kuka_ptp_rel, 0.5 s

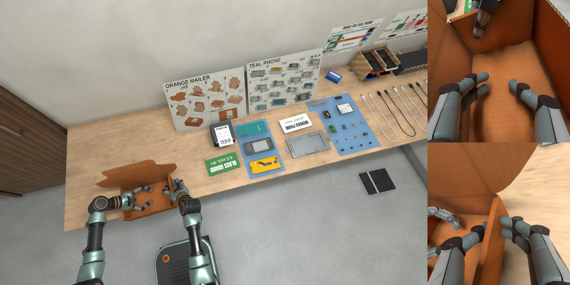R joints -13 -6 99 25 -47 68, 494 -117 51, 65 37 -66, 24 -93 -28, 14, tips 0 -21 146, 12 9 144, -12 10 144. L joints 6 -9 76 38 -77 -21, 467 8 25, 11 -71 -69, -95 13 -28, 32, tips 0 25 145, 12 -24 147, -12 -25 147. Torso joints 863. Base. Camera 221 -301 1094, 39 -7 -92, -24 -97 -3

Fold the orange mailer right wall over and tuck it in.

R: PTP_REL {A1 1.42, A2 -0.43, A3 -3.04, A4 1.06, A5 -0.86, A6 -2.95}
R: GRIP(21.2)
R: SET_thumb({thumb_x 0.0, thumb_y -27.4, thumb_z 10.4})
R: SET_index({index_x 0.0, index_y 10.7, index_z 3.0})
R: SET_middle({middle_x 0.0, middle_y 15.0, middle_z 4.7})
L: PTP_REL {A1 0.11, A2 0.14, A3 -0.16, A4 0.21, A5 0.00, A6 -0.03}
L: GRIP(45.5)
L: SET_thumb({thumb_x 0.0, thumb_y -1.0, thumb_z -0.5})
SET_base({forward -0.1, left -0.2, turn_left -0.04})
